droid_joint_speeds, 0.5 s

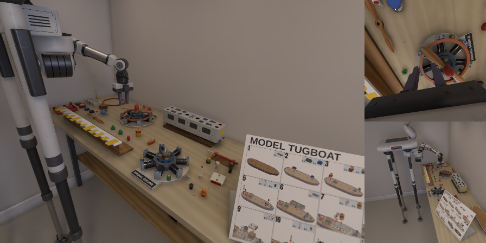R joints -77 104 102 131 87 72 44, 591 83 130, 0 -1 -100, 99 -11 0, 31. Torso joints 665. Base. Camera -41 -804 501, 75 52 -41, 60 -80 8

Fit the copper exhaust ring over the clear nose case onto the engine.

[-0.21, -0.02, 0.05, -0.59, -0.14, 0.02, 0.04, 0.71, 0.000, 0.000, 0.000, 0.000]
